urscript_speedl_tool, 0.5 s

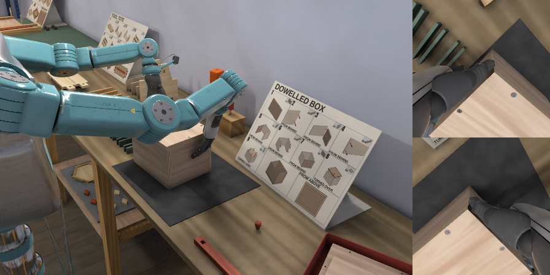R -38 574 1118, -71 38 59, 15 90 -41, 27, tips 68 89 86, 30 127 111, 5 135 118. L -127 573 1229, 46 38 -80, 36 -90 -22, 28, tips 69 -88 87, 31 -127 111, 5 -135 118. Base. Camera 739, 1 48 88, 100 -1 0

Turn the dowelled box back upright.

speedl(in_tool([-0.062, -0.055, -0.001, -0.05, 0.22, -0.47]), a=5) # right
rq_move(221) # right
set_thumb([0.001, -0.002, 0.002]) # right
set_index([0.000, -0.011, 0.004]) # right
set_middle([0.001, -0.012, 0.006]) # right
speedl(in_tool([-0.060, 0.055, -0.002, 0.06, 0.17, 0.48]), a=5) # left
rq_move(222) # left
set_thumb([-0.003, 0.000, 0.000]) # left
set_index([0.000, 0.013, 0.007]) # left
set_middle([0.001, 0.014, 0.006]) # left
set_base([0.000, 0.000, 0.000])
